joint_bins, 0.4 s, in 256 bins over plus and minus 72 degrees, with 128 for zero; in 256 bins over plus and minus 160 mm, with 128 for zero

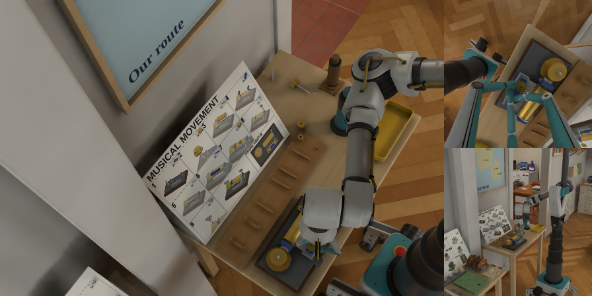R joints 63 -7 -97 111 64 -96 115, 275 232 874, -1 0 -100, 100 6 -1, 26, tips 0 -9 196, -30 3 180, -6 -18 189. Torso joints 427. Base. Camera 124 563 2134, 37 -29 -88, -77 -63 -12

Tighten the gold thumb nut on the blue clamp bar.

128 128 128 128 128 128 128 34 128 96 143 166 150 146 91 147 148 128 128 128 128
